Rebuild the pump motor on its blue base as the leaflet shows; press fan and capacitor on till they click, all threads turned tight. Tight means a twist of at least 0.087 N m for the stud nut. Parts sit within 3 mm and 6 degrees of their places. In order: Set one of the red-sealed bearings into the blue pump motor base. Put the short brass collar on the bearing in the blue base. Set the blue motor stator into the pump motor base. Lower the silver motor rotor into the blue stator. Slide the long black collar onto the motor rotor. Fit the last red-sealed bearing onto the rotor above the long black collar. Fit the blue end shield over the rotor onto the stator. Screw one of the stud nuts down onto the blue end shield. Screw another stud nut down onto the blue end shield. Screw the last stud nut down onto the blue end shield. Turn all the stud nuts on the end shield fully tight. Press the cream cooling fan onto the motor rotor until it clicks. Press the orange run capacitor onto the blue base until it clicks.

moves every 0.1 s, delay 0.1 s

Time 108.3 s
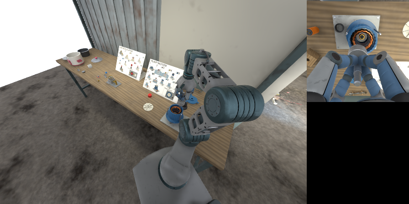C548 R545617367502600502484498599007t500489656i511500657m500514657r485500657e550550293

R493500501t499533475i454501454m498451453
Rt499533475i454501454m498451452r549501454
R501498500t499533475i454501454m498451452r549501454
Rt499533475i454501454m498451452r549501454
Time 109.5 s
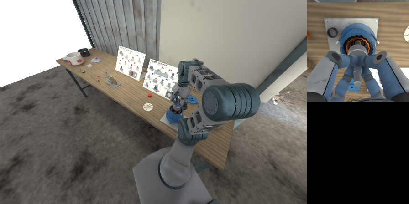C548 R542632367501600502485498599007t500489656i511500657m500514657r485500657e549550295

R500516500t499532475i454501454m498451452r549501454
R500512500t499532475i454501454m498451452r549501454
R500510500t499532475i454501454m498451452r549501454
R500510499t499532475i454501454m498451451r549501454
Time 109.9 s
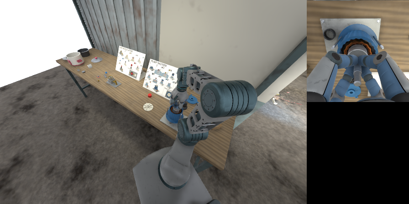C548 R542639367501600503485498599007t500489656i511500657m500514657r485500657e548549297

R500515499t499532475i454501454m498451451r549501454
R500519500t499532475i454501454m498451451r549501454
R500517500t499532475i454501454m498451451r549501453
R500511500t499532475i454501454m498451451r549501453
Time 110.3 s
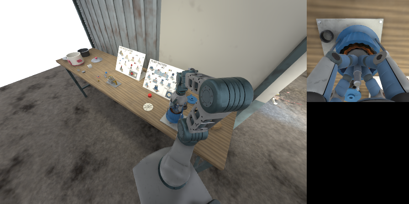C548 R542647367501600502485498599007t500489656i511500657m500514657r485500657e548549300

R500504499t499532475i454501454m498451451r549501453
Rt499532475i454501454m498451451r549501453
Rt499532475i454501454m498451451r549501453
R500499500t499532476i454501454m498451451r549501453
Rt499532476i454501454m498451451r549501453
R500501500t499517490i473501481m498470480r529501481
Rt500500499i499500500m500501500r499500500
Rt500498500i502500500m500502500r498500500
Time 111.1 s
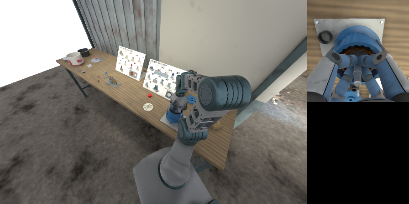C548 R542649367501600503485497599007t500488656i511500657m500514657r485500657e548549302

Rt500496500i504500500m500504500r496500500
Rt500492500i509500499m500507499r493500499
Rt500491501i510500500m500507500r492500500
Rt500494501i507500500m500504500r497500500
hold
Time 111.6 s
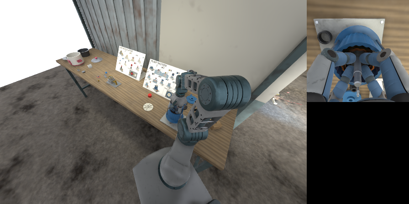C548 R542649367501600503485497599023t500480657i520500657m500521657r477500657e547549302

R500496499
R500488499i501500501
R500482500e505501492
R500480501
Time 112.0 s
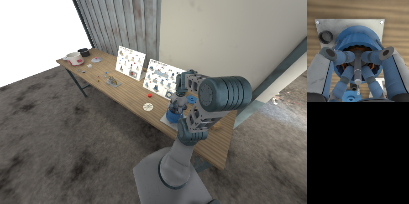C548 R542647367501600503485497599026t500478657i523500657m500523657r477500657e548549301

R500476500
R499470500
R499467500
R500471500
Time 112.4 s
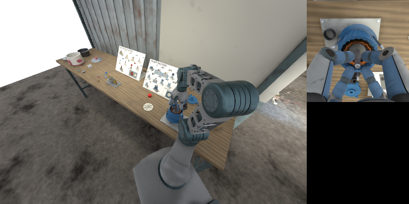C548 R542637367501600503485497599026t500477658i523500658m500523657r477500657e549550296

R500481500
R500492500
hold
hold
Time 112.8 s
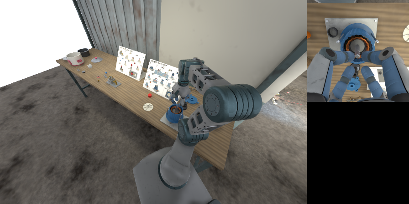C548 R542628367501600503484497599026t500477658i523500658m500523657r477500657e549550294

hold
B498500503
B494500509
R500499500 B490500515
